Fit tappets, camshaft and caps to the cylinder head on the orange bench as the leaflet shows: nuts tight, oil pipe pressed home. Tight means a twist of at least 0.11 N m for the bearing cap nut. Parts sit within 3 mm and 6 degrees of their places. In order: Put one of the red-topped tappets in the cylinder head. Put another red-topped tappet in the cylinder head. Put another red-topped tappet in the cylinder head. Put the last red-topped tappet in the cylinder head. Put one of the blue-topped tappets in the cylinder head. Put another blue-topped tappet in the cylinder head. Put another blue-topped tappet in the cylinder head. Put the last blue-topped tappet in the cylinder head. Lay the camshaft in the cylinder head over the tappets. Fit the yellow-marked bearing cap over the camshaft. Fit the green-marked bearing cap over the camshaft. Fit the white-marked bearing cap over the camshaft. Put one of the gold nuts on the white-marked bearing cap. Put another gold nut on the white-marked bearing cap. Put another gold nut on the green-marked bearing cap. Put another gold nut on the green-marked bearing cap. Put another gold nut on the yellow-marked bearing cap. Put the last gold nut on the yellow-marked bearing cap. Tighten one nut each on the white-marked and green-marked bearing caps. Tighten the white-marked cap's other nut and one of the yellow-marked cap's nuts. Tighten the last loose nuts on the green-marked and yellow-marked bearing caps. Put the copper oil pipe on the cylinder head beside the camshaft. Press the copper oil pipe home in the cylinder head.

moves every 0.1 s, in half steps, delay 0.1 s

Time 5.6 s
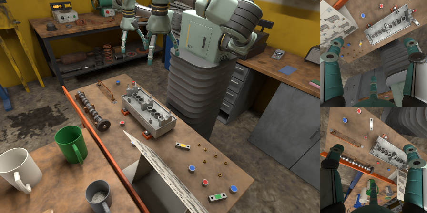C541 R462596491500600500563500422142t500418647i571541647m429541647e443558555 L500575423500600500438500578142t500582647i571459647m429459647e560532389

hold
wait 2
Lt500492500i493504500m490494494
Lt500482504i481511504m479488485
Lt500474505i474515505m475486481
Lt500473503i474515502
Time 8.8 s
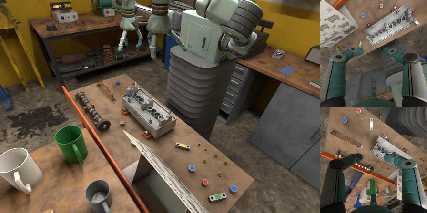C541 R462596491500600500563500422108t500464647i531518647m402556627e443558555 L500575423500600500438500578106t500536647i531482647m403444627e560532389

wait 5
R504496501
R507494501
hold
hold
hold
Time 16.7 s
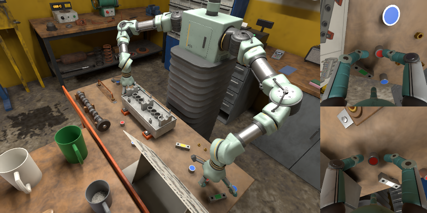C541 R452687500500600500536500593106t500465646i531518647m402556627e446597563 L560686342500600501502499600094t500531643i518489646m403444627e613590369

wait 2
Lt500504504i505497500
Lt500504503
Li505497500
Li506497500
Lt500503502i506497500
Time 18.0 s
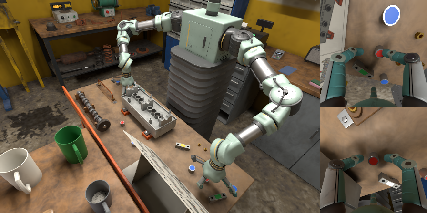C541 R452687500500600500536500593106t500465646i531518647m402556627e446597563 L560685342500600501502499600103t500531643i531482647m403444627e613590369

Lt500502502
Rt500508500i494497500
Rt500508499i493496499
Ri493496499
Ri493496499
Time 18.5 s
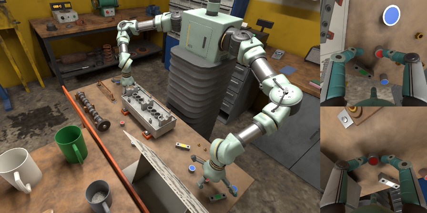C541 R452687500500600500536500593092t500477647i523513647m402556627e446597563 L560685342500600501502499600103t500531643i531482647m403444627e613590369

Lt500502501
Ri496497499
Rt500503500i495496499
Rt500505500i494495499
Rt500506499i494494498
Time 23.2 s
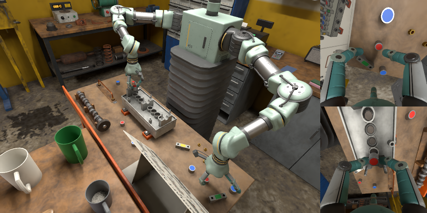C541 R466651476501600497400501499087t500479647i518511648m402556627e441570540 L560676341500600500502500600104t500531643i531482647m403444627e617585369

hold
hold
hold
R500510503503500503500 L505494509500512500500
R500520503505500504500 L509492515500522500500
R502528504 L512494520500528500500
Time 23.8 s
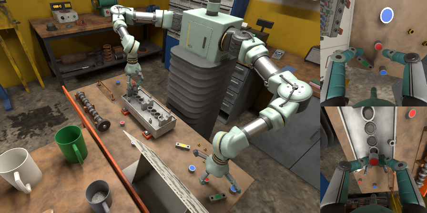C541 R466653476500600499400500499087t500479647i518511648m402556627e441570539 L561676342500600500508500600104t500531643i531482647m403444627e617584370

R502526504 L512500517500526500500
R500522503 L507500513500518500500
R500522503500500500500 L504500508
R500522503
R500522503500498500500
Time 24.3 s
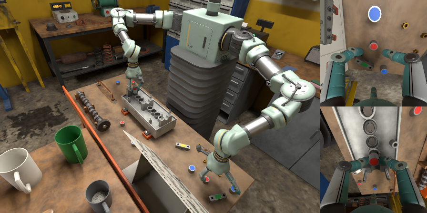C541 R466658476500600500400500499087t500479647i518511648m402556627e441574538 L562676344500600500520500598104t500531643i531482647m403444627e619584370

R500516503500492500500
R500510503500484500500
R499506502500476500500
R499502502500470500500
R497502500500466500500
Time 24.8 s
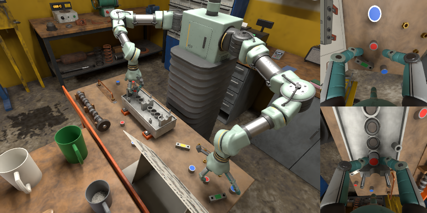C541 R466661476500600500401500487087t500479647i518511648m402556627e441574536 L562677344500600500520500598104t500531643i531482647m403444627e619584370

R497504503500466500500
R497508503500476500500
R500510503
R500512503500496500500
R502512504
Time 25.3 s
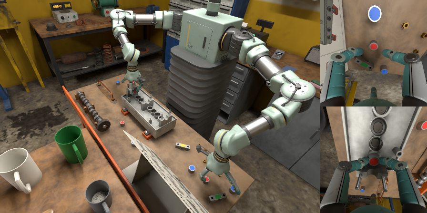C541 R466663476500600500404500472087t500479647i518512648m402556627e441574535 L562677344500600500520500598104t500531643i531482647m403444627e619584370

hold
hold
Rt500500499i500499499
Ri500498498
Rt500501498i501497498
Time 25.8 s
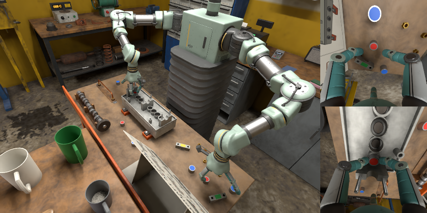C541 R466664476500600500404500471089t500478647i519512647m402556627e441575535 L562676344500600500520500598104t500531643i531482647m403444627e619584370

Rt500502498i500496498
Rt500494498i505501499
Rt500495498i504503499
Rt500494498i504504499
Rt500488501i506506501
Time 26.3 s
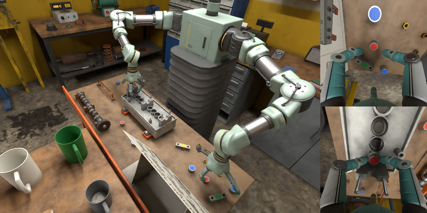C541 R466664476500600500404500471095t500473644i523514645m402556627e441575535 L562676344500600500520500598104t500531643i531482647m403444627e619584370

Rt500490502i508505501
Rt500494502
Ri503501501
hold
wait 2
R500476500t500501500 L499512504
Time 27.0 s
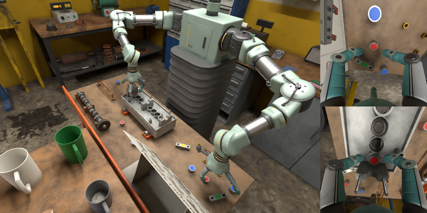C541 R466664476500600500404500471107t500464646i531518647m402556627e441575535 L562676344500600500520500598104t500531643i531482647m403444627e619584370

R498454493500502500500 L499528504
R486440460500510500500 L501544506
R472448423500520500500 L502546504
R460476383500528500500 L502542501
R452504362500534500500 L500532500
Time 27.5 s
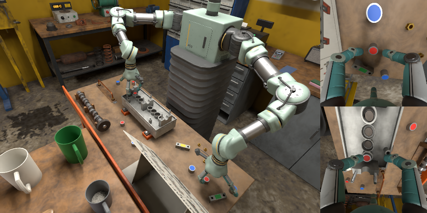C541 R462655465500600500402500480106t500465646i531518647m402556627e442570528 L562685344500600500520500598104t500531643i531482647m403444627e616588370

R450530352500536500500 L502520501
R450546357499534502500 L500506503
R459570382499528502500
R469586414499522502500
R482588452
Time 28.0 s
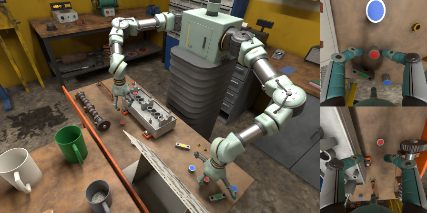C541 R452667437501600501400501503106t500465646i531518647m402556627e451581503 L562688344500600500520500598104t500531643i531482647m403444627e616589370

R491572480
R497544497496502502500
R500520503
hold
hold
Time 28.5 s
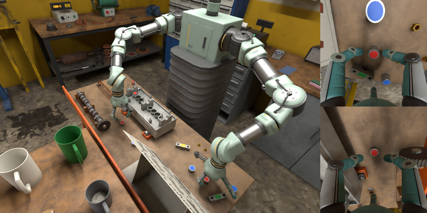C541 R451676434500600500400500506106t500465646i531518647m402556627e454589500 L562687344500600500520500598104t500531643i531482647m403444627e616589370

R500498503500500500500
hold
hold
hold
Lt500497504i496503502
hold
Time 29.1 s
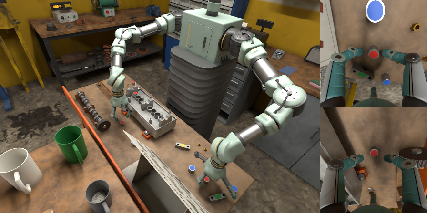C541 R451677434500600500400500506106t500465646i531518647m402556627e454589499 L562687344500600500520500598103t500531644i531482647m403444627e616589370

Lt500496503i495503501
Lt500492500i493504499
Li492504499
Li492504499
Lt500498500i495503499
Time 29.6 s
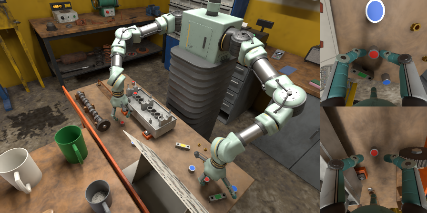C541 R451677434500600500400500506106t500465646i531518647m402556627e454589499 L562687344500600500520500598091t500523647i522487648m403444627e616589370

Lt500498500i496502499
Lt500496499i496503498
Lt500495498i494505497
Lt500495498i494506497
Lt500495498i494508496
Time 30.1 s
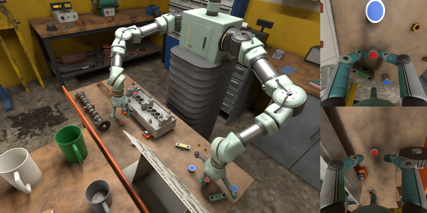C541 R451677434500600500400500506106t500465646i531518647m402556627e454589499 L562687344500600500520500598087t500521647i519488647m403444627e616589370

Li494509496
Li494510496
R500506503 L501484506
R500522500 L498462509e498478496
R501538498 L486434524
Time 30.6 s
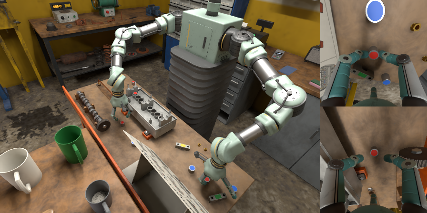C541 R451677434500600500400500506106t500465646i531518647m402556627e454590499 L562687344500600500520500598087t500522647i518489646m403444627e616588370

R500546500 L467412551500502500500
R500544503 L448404581
R500536503 L432408604
R502526504 L423416618
L418420624503502500500
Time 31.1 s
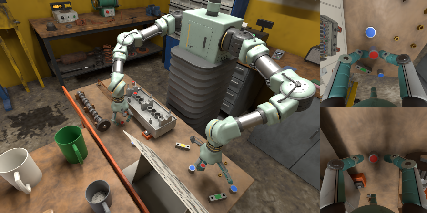C541 R451686433500600500400500506106t500465646i531518647m402556627e457596497 L553670357500600500520500598087t500522647i518489646m403444627e615580369

R500504503 L418422624
L418424624
L418424624
L417424626
L419424627503502500500
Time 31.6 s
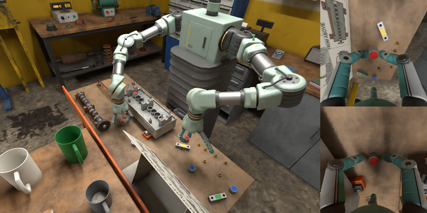C541 R451688433500600500400500506106t500465646i531518647m402556627e457597497 L536654383500600501521499598087t500522647i518490646m403444627e599575367

L419424627
L419428627
L417434629500502500500
L424466621
L436518602
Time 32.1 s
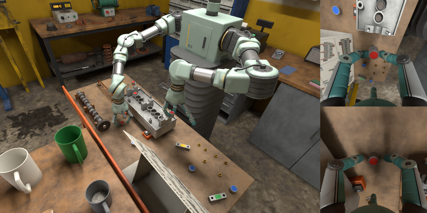C541 R451688433500600500400500506106t500465646i531518647m402556627e457597497 L518639409501600502522498597087t500522647i518490646m403444627e573569372

L455558572
L476572540502502501500
L493556515
L500534503
L502514501
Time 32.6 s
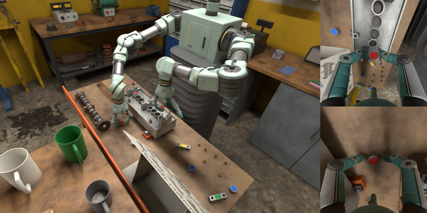C541 R451688433500600500400500506106t500465646i531518647m402556627e457597497 L510650421501600502523498597087t500522647i518490646m403444627e563577376

hold
hold
hold
hold
hold
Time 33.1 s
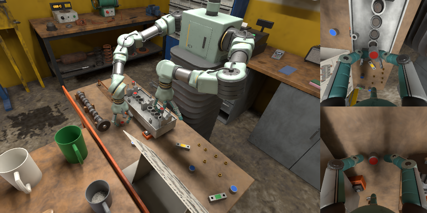C541 R451688433500600500400500506106t500465646i531518647m402556627e457597497 L510651421500600502524498597087t500522647i518490646m403444627e562577376

hold
R504496501 L503498503
hold
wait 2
Rt500509500i494496500
Rt500507501i495497501
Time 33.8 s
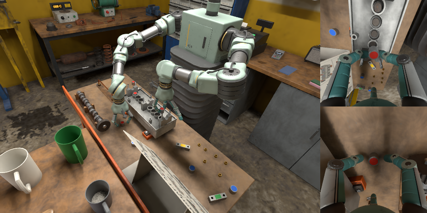C541 R451687433500600500400500506104t500467646i530517647m402556627e457597497 L510651421500600502524498597087t500522647i518490646m403444627e563578376

Rt500508501i495497501
Rt500509500i494496500
Ri493496499
Rt500504500i494496499
Rt500501500
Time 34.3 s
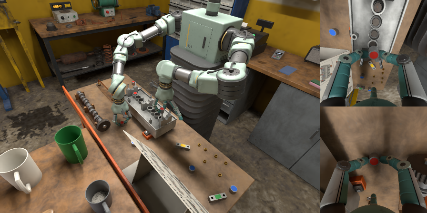C541 R451687433500600500400500506090t500479647i521512647m402556627e457597497 L510651421500600502524498597087t500522647i518490646m403444627e563578376

Ri495497499
Rt500502498i494496498
Rt500503498i493495498
Rt500505498i493494497
Rt500506498i494493497
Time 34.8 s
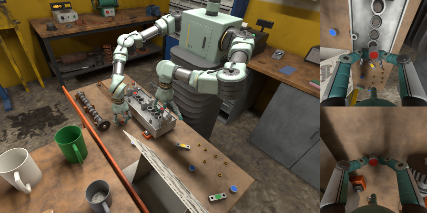C541 R451688433500600500400500506087t500478646i517511647m402556627e457597497 L510651421500600502524498597087t500522647i518490646m403444627e563578376

Rt500507499i496492497
hold
L502504501501498498500
L500514500501498496500
L500524500502498494500
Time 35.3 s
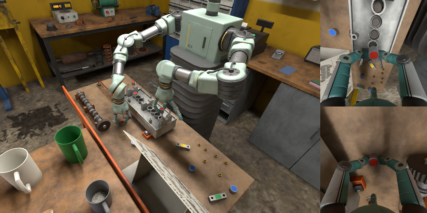C541 R451687433500600500400500506087t500479647i518511647m402556627e457597497 L510652421501600503523497597087t500522647i518490646m403444627e562578376

R500498503 L500526500
L502524501
L502522501
L502522504
L500520503
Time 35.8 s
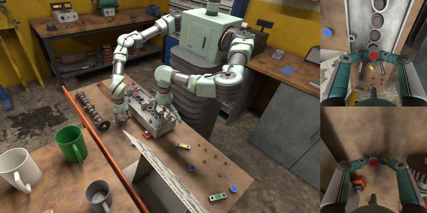C541 R451687433500600500400500506087t500479647i518511647m402556627e457597497 L510658421503600503522496597087t500522647i518490646m403444627e562582376

L500518503500506500500
L500512500500512500500
L500508500500520500500
L500504500500528500500
L499502502500534500500
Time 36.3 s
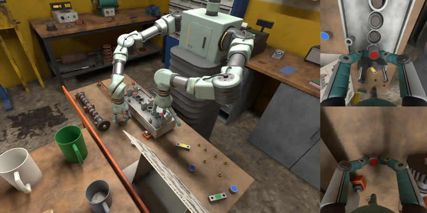C541 R451687433500600500400500506087t500479647i518511647m402556627e457597497 L510661420504600503532496595087t500522647i518490646m403444627e561583377

L499502502500536500500
L499504502500530500500
L500506500
L500510503
L500510503
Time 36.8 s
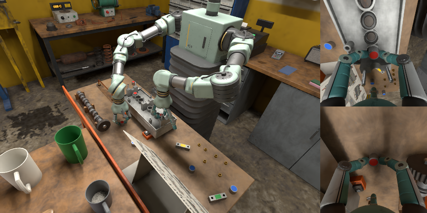C541 R451687433500600500400500506087t500479647i518511647m402556627e457597497 L510663420504600502549496587087t500522647i518490646m403444627e560582377

L500510503
L502504501
hold
Lt500498499i500500501
Lt500497499
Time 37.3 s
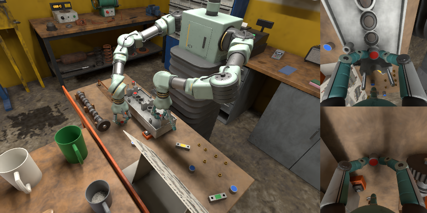C541 R451687433500600500400500506087t500479647i518511647m402556627e457597497 L509664420504600502549496587087t500522647i518490646m403444627e559583378

Lt500496499i501499502
Lt500508499i506496500
Lt500505498i504498499
L502502501t500505498i505498499
Lt500509500i505499499
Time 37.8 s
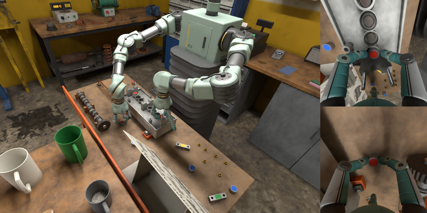C541 R451687433500600500400500506087t500479647i518511647m402556627e457597497 L510664420504600503549496587093t500528645i520488645m403444627e560583378

Lt500510501i505498499
Li507497500
Lt500503501i508495502
Lt500500501
Lt500499500
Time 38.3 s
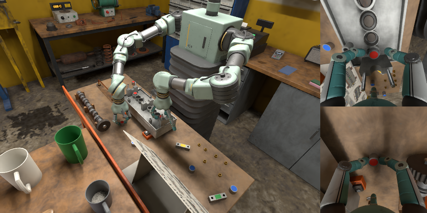C541 R451687433500600500400500506087t500479647i518511647m402556627e457597497 L510664420504600502549496587106t500537647i530483646m403444627e559583378

hold
Lt500499500
hold
Lt500499500
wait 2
R502476504 L502476501
R503450503500504500500 L502452501
R506412505500514500500 L508418496500498500500
R515386510500530500500 L516398490499496502500
